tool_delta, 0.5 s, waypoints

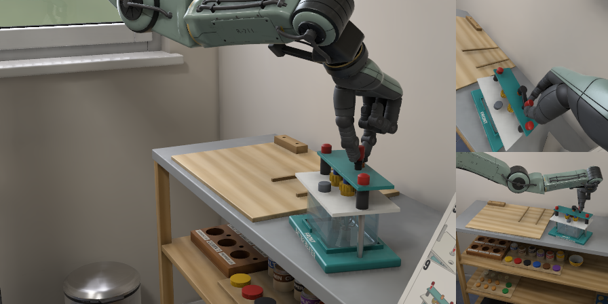R 214 290 1009, 3 100 3, 74 -4 67, 3, tips 21 40 148, 22 71 150, 8 54 75, -14 51 67. Camera 477, 0 28 96, 100 1 0

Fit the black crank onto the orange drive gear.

R495505500500500504497t501510497i501491498m500500500r500499501
